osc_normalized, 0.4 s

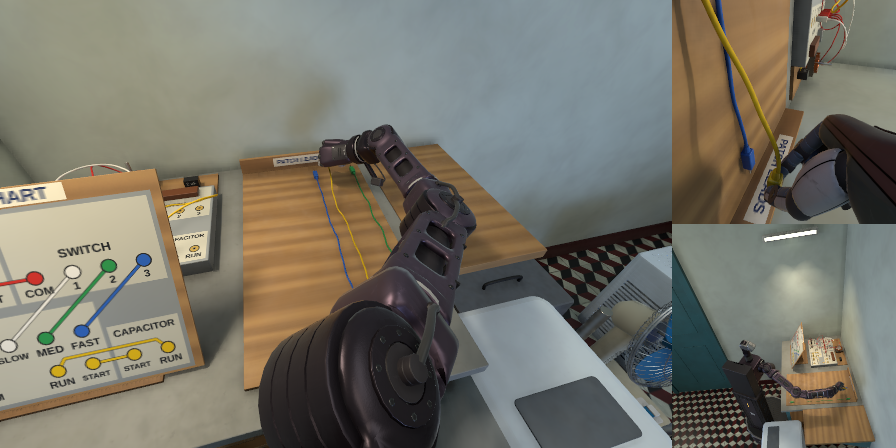R 208 -779 61, 32 -73 -61, 93 36 6, 1, tips 13 30 104, 13 49 105, 6 38 53, -9 36 47, -18 35 43. Base. Head -80 42. Camera 64 -87 485, 13 -73 -67, -98 -17 0

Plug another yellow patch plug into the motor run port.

[-0.004, 0.411, 0.381, 0.358, -0.190, 0.103, 1.00, 0.000, 0.000, 0.000, 0.000, 0.000, 0.000, 0.000, 0.000, 0.000, 0.000, 0.000, 0.000, 0.000, 0.000, 0.000, 0.000, 0.000, 0.000, 0.000, 0.000]
